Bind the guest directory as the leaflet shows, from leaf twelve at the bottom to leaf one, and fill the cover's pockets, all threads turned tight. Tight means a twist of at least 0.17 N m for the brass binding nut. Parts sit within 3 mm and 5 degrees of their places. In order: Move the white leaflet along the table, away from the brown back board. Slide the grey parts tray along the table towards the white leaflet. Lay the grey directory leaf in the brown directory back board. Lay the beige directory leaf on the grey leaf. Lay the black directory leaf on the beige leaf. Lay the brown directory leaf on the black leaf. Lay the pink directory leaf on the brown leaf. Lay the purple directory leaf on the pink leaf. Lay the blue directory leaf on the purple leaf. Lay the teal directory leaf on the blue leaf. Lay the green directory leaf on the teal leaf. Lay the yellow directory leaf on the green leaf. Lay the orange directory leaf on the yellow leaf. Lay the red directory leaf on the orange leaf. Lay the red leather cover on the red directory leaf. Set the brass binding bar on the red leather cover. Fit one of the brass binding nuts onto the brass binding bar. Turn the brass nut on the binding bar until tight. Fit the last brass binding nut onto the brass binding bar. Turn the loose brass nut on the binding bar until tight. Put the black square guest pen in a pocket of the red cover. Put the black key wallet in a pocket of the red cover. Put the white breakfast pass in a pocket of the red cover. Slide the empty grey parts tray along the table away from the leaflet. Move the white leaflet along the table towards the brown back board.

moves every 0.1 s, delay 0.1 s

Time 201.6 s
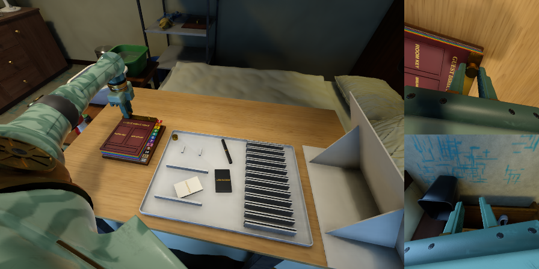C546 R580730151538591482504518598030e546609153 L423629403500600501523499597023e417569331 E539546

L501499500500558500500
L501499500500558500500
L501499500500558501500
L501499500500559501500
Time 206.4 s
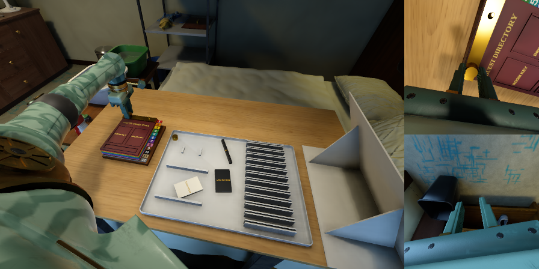C546 R580730151538591482504518598030e546609154 L423629404500600501479501402024e417568331 E539546

L500500500499560500500
L500500500499561500500
L500500500500561501500
L500500500500560501500
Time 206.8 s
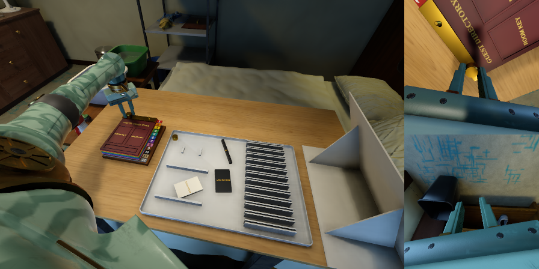C546 R580730151538591482504518598030e545609154 L423629404501600501411501455024e417568331 E539546

L500500500500560501500
L500499500499560501500
L500499500499560501500
L500499500500560500500
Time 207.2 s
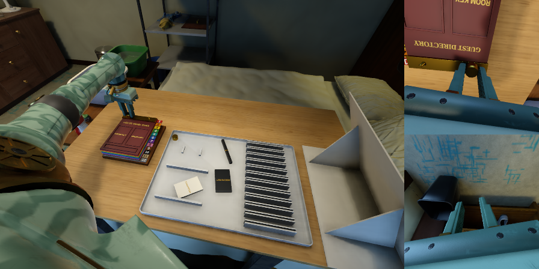C546 R580730151538591482504518598030e546609154 L423629403500600500409500541024e417569331 E539546

L500499500500561500500
L500499500500561500500
L500499500500560500500
L500499500500560500500
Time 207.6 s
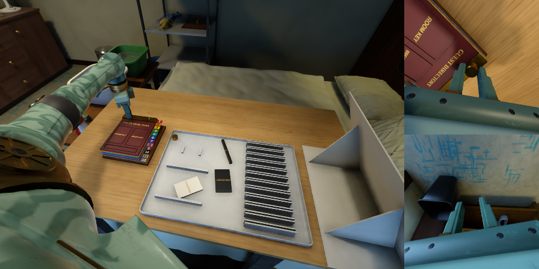C546 R580730151538591482504518598030e546609154 L423629403500600501474499597024e418569331 E539546

L500499500500560501500
L500499500500561501500
L500499500500561500500
L500499500499560500500
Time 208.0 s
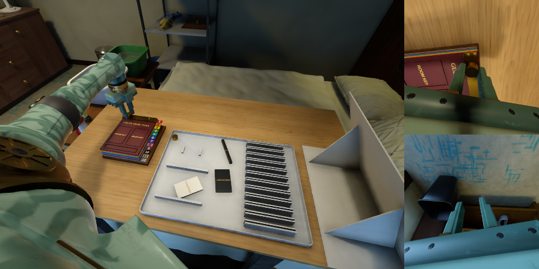C546 R580730151538591482504518598030e546609154 L423629403500600501559499580024e418569331 E539546

L500499500500560501500
L500499500500560501500
L500499500500558500500
L500499500500547500500
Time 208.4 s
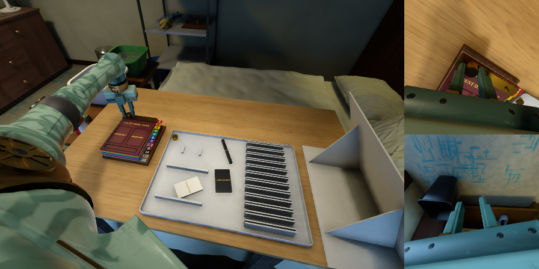C546 R580730151538591482504518598030e546609154 L423629403500600501600500505024e418569331 E539546

L500499500500533500510
L500499500500517500500
hold
hold
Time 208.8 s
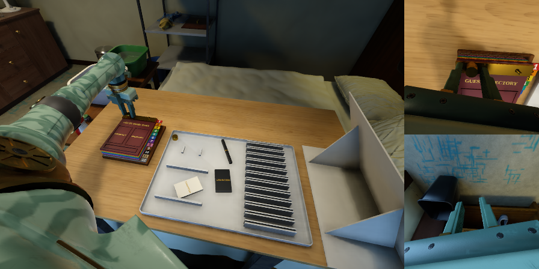C546 R580730151538591482504518598030e546609154 L423629404500600501594500465034e418569331 E539546

hold
hold
L500500500500484500500
L500500500500467500500
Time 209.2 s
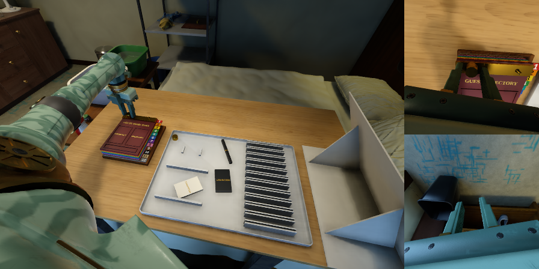C546 R580730151538591482504518598030e546609154 L423629404500600501596500473034e418569331 E539546

L500500500500453500500
L500500500500445500500
L500500500500441500500
L500500500500440500500
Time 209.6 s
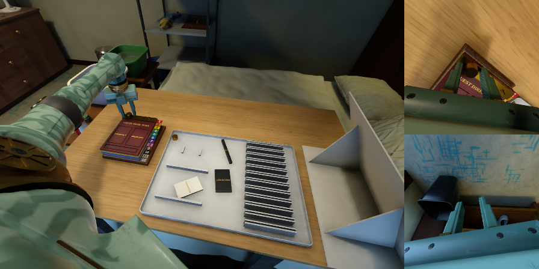C546 R580730151538591482504518598030e546609154 L423629404500600501593500538034e418569331 E539546

L499499500501440500500
L499499500501440500500e496497500
L500499500500440500500
L501500499500440500500
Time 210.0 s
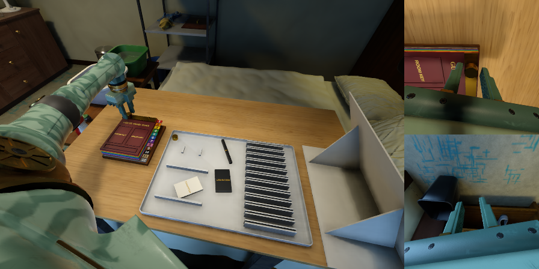C546 R580730151538591482504518598030e546609154 L422629404500600501529499596034e418569331 E539546

L501500499500440500500
L499500499500440499500
L500499500500440499500
L500500500500440500500
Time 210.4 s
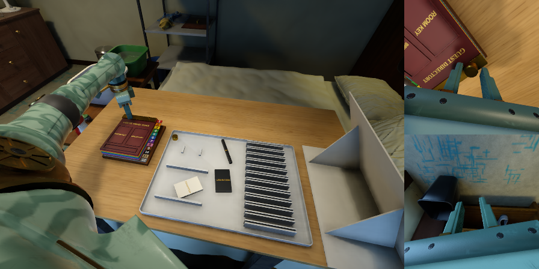C546 R580730151538591482504518598030e546609154 L423629404501600501435500576034e418568331 E539546

L500500500500440500500
L500500499500440500500
L500499499501440500500
L500499500501440500500
